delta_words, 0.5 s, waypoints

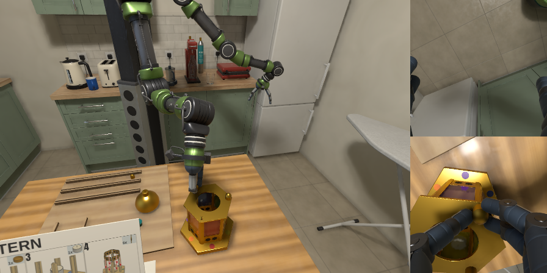R -27 463 429, 0 100 1, 11 -1 99, 9, tips 0 -14 144, 12 11 146, -12 12 146. L 396 530 1305, 0 100 0, -95 0 31, 126, tips 0 75 145, 12 -74 147, -12 -74 147. Base. Camera 1484, 1 54 84, 100 -1 0

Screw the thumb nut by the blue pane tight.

R left 2 up 1 away 2 cw 68 close 9t500507497i500495498m500494498 L away 1 B500500500
